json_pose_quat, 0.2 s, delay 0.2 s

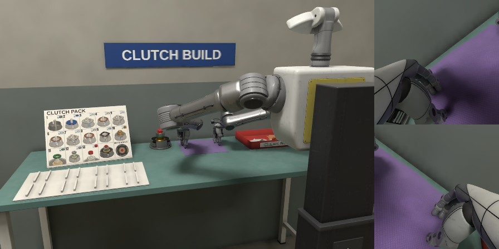R 759 124 17, 1 0 -100, 100 -1 1, 37, tips 14 25 135, 25 77 136, 7 80 136, -11 44 72. L 761 331 16, 0 0 -100, -100 1 0, 38, tips 14 -23 134, 26 -78 136, 7 -77 135, -11 -44 71. Base. Camera -845 704 564, 94 -23 -25, -24 -97 0
{"right": {"position": [0.759, 0.124, 0.017], "rotation": [0.003, 0.711, 0.703, 0.002], "gripper": 0.037, "thumb": [0.014, 0.025, 0.135], "index": [0.025, 0.077, 0.136], "middle": [0.007, 0.080, 0.136], "ring": [-0.011, 0.044, 0.072]}, "left": {"position": [0.761, 0.331, 0.016], "rotation": [0.002, -0.703, 0.711, -0.001], "gripper": 0.038, "thumb": [0.014, -0.023, 0.134], "index": [0.026, -0.078, 0.136], "middle": [0.007, -0.077, 0.135], "ring": [-0.011, -0.044, 0.071]}, "base": [0.000, 0.000, 0.000]}

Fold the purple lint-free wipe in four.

{"right": {"position": [0.758, 0.124, 0.014], "rotation": [0.001, 0.712, 0.702, 0.001], "gripper": 0.022, "thumb": [0.016, 0.034, 0.133], "index": [0.025, 0.070, 0.136], "middle": [0.007, 0.072, 0.135], "ring": [-0.011, 0.044, 0.070]}, "left": {"position": [0.761, 0.330, 0.015], "rotation": [0.001, -0.703, 0.711, 0.000], "gripper": 0.017, "thumb": [0.016, -0.037, 0.132], "index": [0.025, -0.069, 0.135], "middle": [0.007, -0.069, 0.134], "ring": [-0.011, -0.044, 0.068]}}
